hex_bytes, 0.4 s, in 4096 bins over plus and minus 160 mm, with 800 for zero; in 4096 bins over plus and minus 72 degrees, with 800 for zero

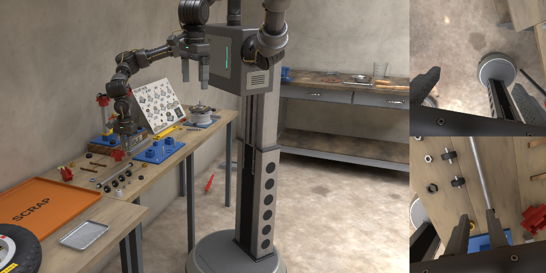R -371 661 1621, 1 100 0, -90 1 44, 25. L -32 245 1144, 0 100 0, -50 0 87, 110. Base. Camera 785, 0 35 94, 100 0 0

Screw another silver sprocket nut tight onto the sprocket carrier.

BA154E8C6803806700C4D800800800800800800000800800800
